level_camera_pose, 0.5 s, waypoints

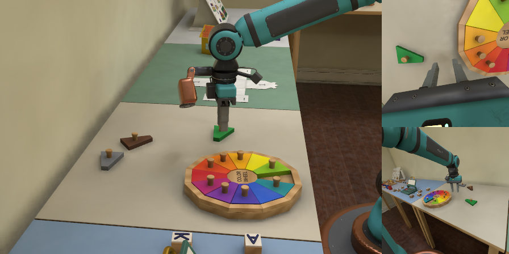R 85 539 1236, 0 100 -1, 10 -1 -99, 34. Camera 632, 0 41 91, 100 0 0
R521635559500600499510499401034

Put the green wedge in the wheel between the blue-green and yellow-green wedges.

R522641591500600500513500401034
